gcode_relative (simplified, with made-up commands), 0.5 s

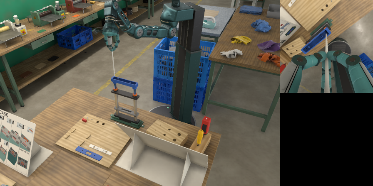R 594 238 566, 0 0 -100, -49 -87 0, 1, tips 0 -8 152, 8 5 152, -8 4 153. Base. Camera 923 1508 1166, -30 -75 -59, -92 38 -2

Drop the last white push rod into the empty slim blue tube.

G91 G1 X0.6 Y2.9 Z-21.4 A0.0 B0.0 C0.0 S0.0
M100 (middle) -1.7 -0.7 0.7
